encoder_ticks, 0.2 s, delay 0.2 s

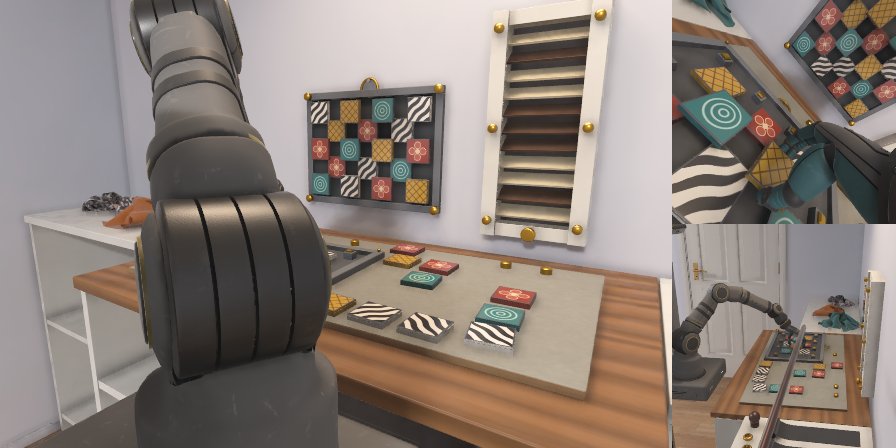R joints -59 41 -21 82 -24 33 62, 511 344 43, 2 0 -100, 100 1 2, 51, tips 13 6 104, 18 70 105, 4 70 105. Torso joints 477. Base. Camera -126 -198 270, 82 54 -21, 55 -84 -1
1376,2512,1806,2983,1779,2427,2758,51,13,6,104,18,70,105,4,70,105,477,0,0,2048

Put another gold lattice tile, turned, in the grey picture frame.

1376,2509,1807,2981,1779,2430,2756,55,13,4,104,18,73,105,4,73,105,477,0,0,2048
